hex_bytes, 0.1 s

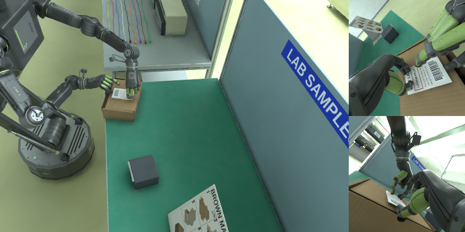R -230 997 1001, 85 52 -7, 52 -85 -4, 43, tips 18 6 122, 15 84 126, 6 44 75, -10 40 66, -22 40 59. L -144 1025 989, 1 100 -1, -11 1 99, 25, tips 16 -29 123, 23 -71 125, 6 -69 124, -10 -41 61, -22 -40 55. Base. Camera 1117, 7 77 64, 100 -10 0

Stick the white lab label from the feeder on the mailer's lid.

8008008008008008007477FF7E780C800800800800800800800800800800800800800800800800800800A9D7FE8117FF800800800800800800800800800800800800800800800
